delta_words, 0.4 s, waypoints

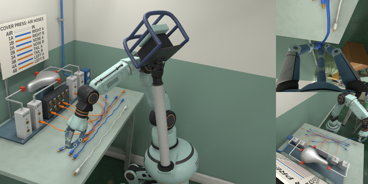R -237 771 953, -27 93 -26, 70 0 -72, 5, tips 0 -22 145, 4 1 148, -6 0 149. Base. Camera 919, 4 44 90, 100 -10 0

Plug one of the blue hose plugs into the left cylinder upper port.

R near 5 tipaway 0 open 29t500525486i464480465m538481464 B500500500
